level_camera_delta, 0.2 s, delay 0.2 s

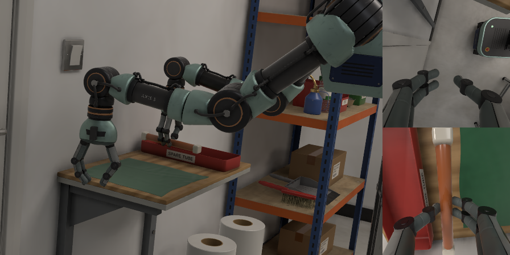R -25 421 1989, 0 100 0, -53 0 -85, 16, tips 0 -17 145, 12 16 147, -12 16 147. L -187 424 1479, 0 100 0, 98 0 -20, 26, tips 0 22 146, 12 -21 146, -12 -21 146. Base. Camera 1355, 2 18 98, 99 -11 0

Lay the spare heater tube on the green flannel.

R490500469500531500485t500513496i500491497m500490496 L500500500500500500501t500501500i500500500m500500500 B500500500
